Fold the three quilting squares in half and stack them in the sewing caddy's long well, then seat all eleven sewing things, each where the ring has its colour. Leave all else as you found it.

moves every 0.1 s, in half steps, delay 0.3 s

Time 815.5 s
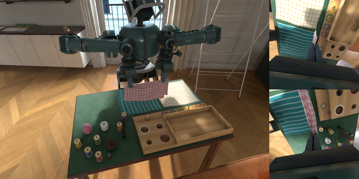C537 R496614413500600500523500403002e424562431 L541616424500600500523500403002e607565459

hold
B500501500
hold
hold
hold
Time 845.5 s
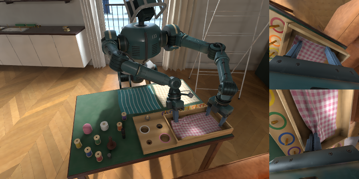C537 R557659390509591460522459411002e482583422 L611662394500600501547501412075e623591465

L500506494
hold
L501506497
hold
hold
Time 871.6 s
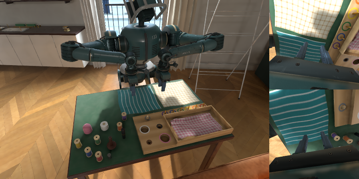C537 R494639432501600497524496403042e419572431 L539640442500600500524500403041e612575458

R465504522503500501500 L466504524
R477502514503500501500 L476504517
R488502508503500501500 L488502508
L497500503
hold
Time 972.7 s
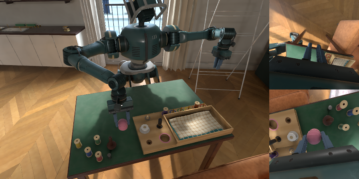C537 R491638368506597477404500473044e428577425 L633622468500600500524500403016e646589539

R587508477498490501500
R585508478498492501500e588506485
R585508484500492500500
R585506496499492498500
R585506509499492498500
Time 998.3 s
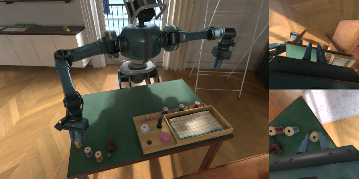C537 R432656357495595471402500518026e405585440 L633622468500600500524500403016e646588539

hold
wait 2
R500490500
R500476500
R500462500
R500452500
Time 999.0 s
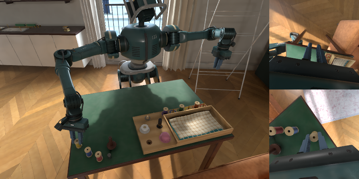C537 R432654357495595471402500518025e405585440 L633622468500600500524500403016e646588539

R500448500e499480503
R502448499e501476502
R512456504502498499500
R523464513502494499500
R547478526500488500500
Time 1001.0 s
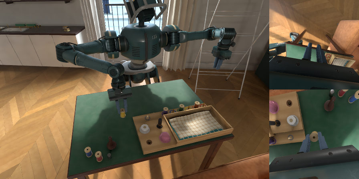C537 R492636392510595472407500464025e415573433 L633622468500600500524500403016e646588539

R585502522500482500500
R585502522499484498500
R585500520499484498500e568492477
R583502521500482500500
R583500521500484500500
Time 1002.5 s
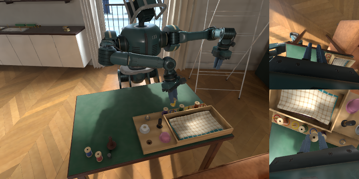C537 R560637410522596480433500426025e474574421 L633622468500600500524500403016e646589539

R576506519499484498500
R553512514500490500500
R530518509500494500500
R511522502
R502520499
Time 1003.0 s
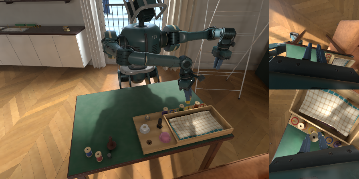C537 R580639415524596484444500417025e492578427 L633622468500600500524500403016e646589539

R497516499
R498512501
R500506500
hold
R500500500
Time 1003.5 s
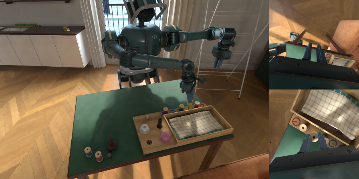C537 R582644415524596484445500416025e494581427 L633622468500600500524500403016e646589539

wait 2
R500502500
R502504499
R503508501
R501510502
R501510502
R500510500
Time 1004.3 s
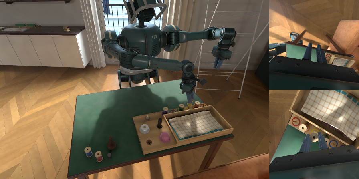C537 R582645415524596484445500416025e494582427 L633622468500600500524500403016e646589539

R500508500
R500508500
R500506500
R500504500
hold
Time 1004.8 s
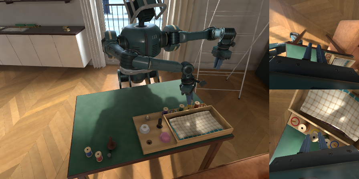C537 R582647416524596484445500416025e494583427 L633622468500600500524500403016e646589539

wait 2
R500502500
R500506500
R500512500
R500514500
R500514500
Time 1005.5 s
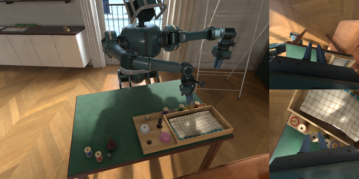C537 R582648416524596484445500416025e495584427 L633622468500600500524500403016e646589539

R500514500
R501512502
R501510502
R500508500
R500506500
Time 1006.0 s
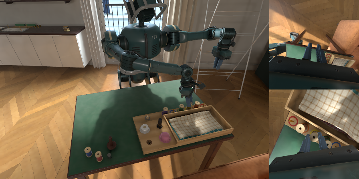C537 R582652416524596484445500417025e495586427 L633622468500600500524500403016e646589539

hold
hold
hold
R500500500500500500509
hold
hold
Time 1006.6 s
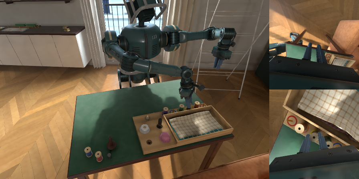C537 R582653416524596484445500417025e495586427 L633622468500600500524500403016e646589539

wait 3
R500496500
R500488500
R499480498
R499472498
R500466500
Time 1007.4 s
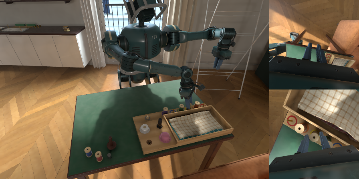C537 R582653416524596484445500417034e495586427 L633622468500600500524500403016e646589539

R500464500
R497466499
R495470497
R487474492500502500500
R469478483500508500500
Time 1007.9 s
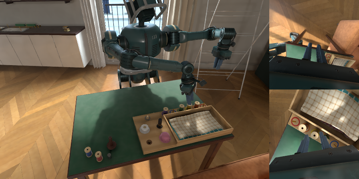C537 R582644416524596484445500416034e494581427 L633622468500600500524500403016e646589539

R451484474500512500500
R433492464500516500500
R423500460500518500500
R421502459500518500500
R423500459500518500500
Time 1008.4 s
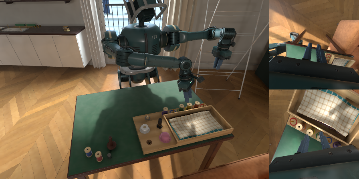C537 R573638411523596482440500420034e484577423 L633622468500600500524500403016e646589539

R420500457500518500500
R421500459501516502500e435488495
R421500459501518502500
R423500460500518500500
R421500459500518500500
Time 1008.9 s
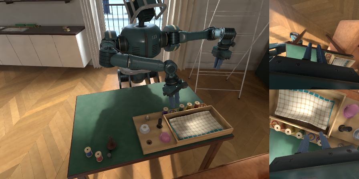C537 R551638400521595478427500432034e464575420 L633622468500600500524500403016e646589539

R421500459501518502500
R421500459501518502500
R423500460500518500500
R420500457500518500500
R421500459501518502500
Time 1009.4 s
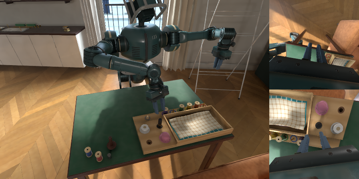C537 R528638387516596475415500447034e447575420 L633622468500600500524500403016e646589539

R421500459501518502500e454496513
R421498459498518501500
R421498461498518501500
R421500459500518500500
R421500459500518500500
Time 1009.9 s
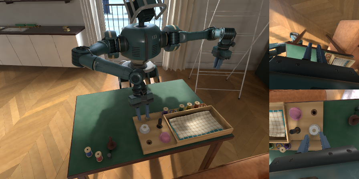C537 R505638376511596473407500463034e433575424 L633622468500600500524500403016e646588539

R421500461500518500500
R421500461501516502500
R421500459501518502500
R421500459500518500500e480500511
R419500460500518500500
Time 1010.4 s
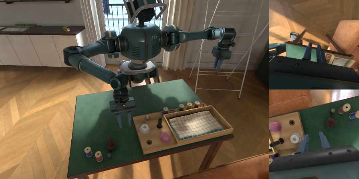C537 R486638366507596471403501477034e423577428 L633622468500600500524500403016e646588539

R421498461498518501500
R421498459499518503500
R421500459501518502500
R429504465500516500500
R440510472500514500500
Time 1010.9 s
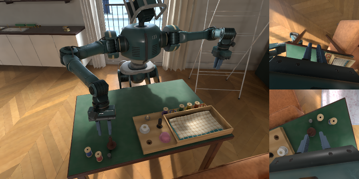C537 R464637354502596470400500494034e418578431 L633622468500600500524500403016e646589539

R458518481498510501500
R479524488
R492528496
R499526498
R500524500
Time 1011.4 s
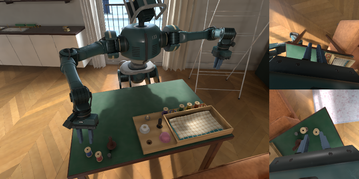C537 R448640347498596471400500507034e417581430 L633622468500600500524500403016e646589539

R500518500
R501510502
hold
hold
hold
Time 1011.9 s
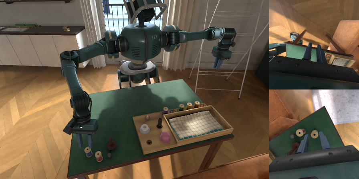C537 R447647346498595470400500507034e418583430 L633622468500600500524500403016e646589539

R499506498500500500504
R499512498
R502518499
R502520499
R499522498
R499522498
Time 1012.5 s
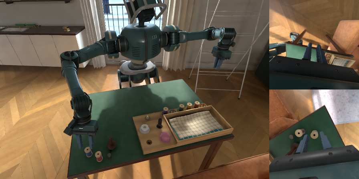C537 R447648346498595470400500507038e418585430 L633622468500600500524500403016e646589539

R500518500
R500514500
R500512500
R500510500
hold
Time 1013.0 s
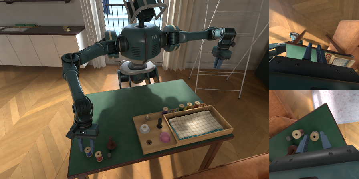C537 R447654346498595470400500507038e419587429 L633622468500600500524500403016e646589539

hold
hold
R500500500500500500497
hold
R500500500500500500497
hold
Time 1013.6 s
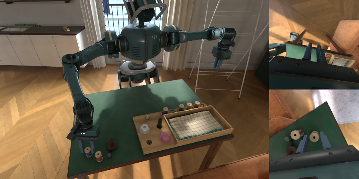C537 R447656346498595470400500507037e419587429 L633622468500600500524500403016e646589539

R500500500500500500497
hold
R500500500500500500497
hold
R500500500500500500497
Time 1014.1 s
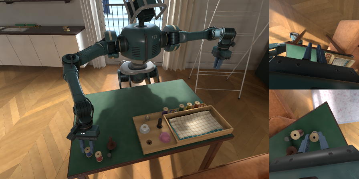C537 R447656346498595470400500507029e419587429 L633622468500600500524500403016e646589539

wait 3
R500488500
R500476500
R500462500e497480503
R500454500e499472503
R500450500e499474503
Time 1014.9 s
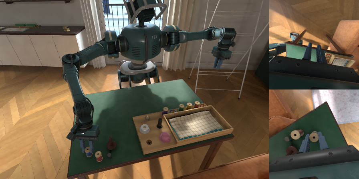C537 R447653346498595470400500507026e418586429 L633622468500600500524500403016e646589539

R501450502e497482503
R507454508
R516464522500496500500
R530474545502490499500
R543486564502486499500
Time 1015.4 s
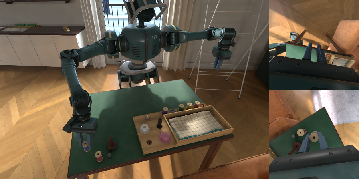C537 R448640347498595470400500507026e417580431 L633622468500600500524500403016e646589539

R550492572500484500500
R550494574500484500500
R552494573502484499500
R555494570502482499500
R563498561500482500500e499490503
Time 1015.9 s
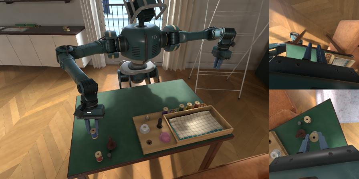C537 R458636362501595470400500495026e410578437 L633622468500600500524500403016e646589539

R572500550499482498500e514486491
R579500545501480497500
R579502545502480499500
R581502545500480500500
R580502543500480500500
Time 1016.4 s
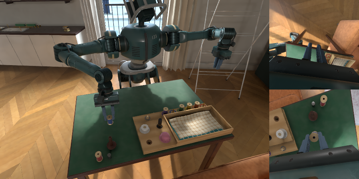C537 R477635380507595471403500476026e411575436 L633622468500600500524500403016e646589539

R581500545502480499500
R580500543502482499500
R581502540500482500500e550488474
R582502538499480498500e557490474
R582502529499478498500e559494476
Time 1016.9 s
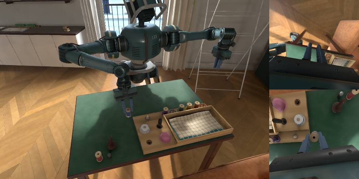C537 R497635391511596473408500460026e422574429 L633622468500600500524500403016e646589539

R584502524500478500500e566496476
R584504522502478499500e567498479
R581502521502480499500
R583502521499480498500
R583502521499478498500
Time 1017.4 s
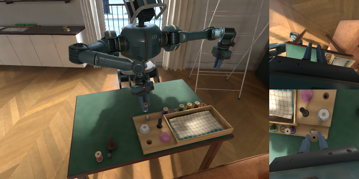C537 R520636400516596476418499443026e439572422 L633622468500600500524500403016e646589539

R584504522500478500500
R584502522500478500500
R581504521499480498500
R577506521499480498500
R553512514500486500500
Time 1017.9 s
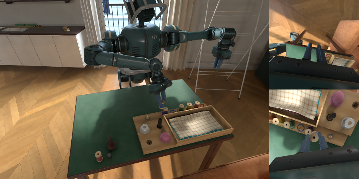C537 R545637406521596480433500426026e459574420 L633622468500600500524500403016e646589539

R525518506500494500500
R509522501
R503522501
R500518500
R500512500
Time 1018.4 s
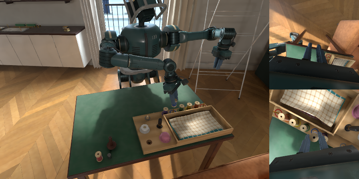C537 R557640410523596483441500419026e470577420 L633622468500600500524500403016e646589538

hold
hold
hold
R498502501
R498504501
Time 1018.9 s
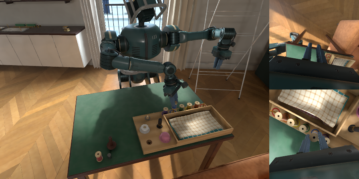C537 R558644410524596483441500419026e471579420 L633622468500600500524500403016e646589539

R500508500
R500510500
R500510500
R501510502
R501510502
R500508500
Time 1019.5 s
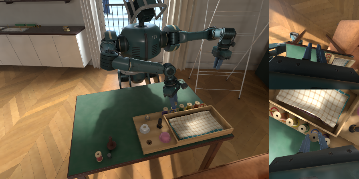C537 R558646410524596483441500419026e471580420 L633622468500600500524500403016e646589539

R500506500
hold
R500502500
hold
hold
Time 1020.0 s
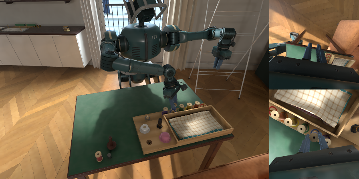C537 R558648410524596483441500419026e471581419 L633622468500600500524500403016e646589539

hold
R500504500
R500508500
R500514500
R500516500
R500516500
R500516500
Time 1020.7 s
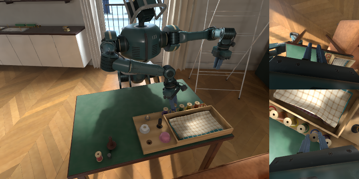C537 R558649410524596483441500419026e471582419 L633622468500600500524500403016e646589539

R500512500e504498501
R500508500
hold
hold
hold
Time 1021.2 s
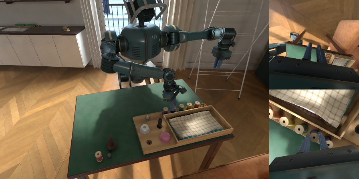C537 R558653410524596483441500420026e472582419 L633622468500600500524500403016e646588539

R500500500500500500508
hold
hold
hold
hold
